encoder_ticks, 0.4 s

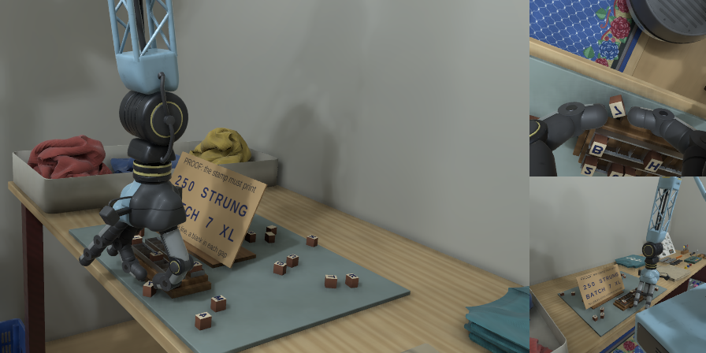R joints 25 37 11 136 -32 9 -106, 482 -72 32, 1 0 -100, -53 85 0, 21, tips 0 -23 158, 30 125 157, 0 21 160, -30 124 157. Torso joints 516. Base. Camera 288 -922 443, 40 88 -25, 92 -39 8
2330,2468,2176,3597,1684,2149,838,21,0,-23,158,30,125,157,0,21,160,-30,124,157,516,0,0,2048

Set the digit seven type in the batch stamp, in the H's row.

2325,2471,2171,3597,1682,2144,842,19,0,-21,158,30,124,157,0,19,160,-30,124,157,516,0,0,2048
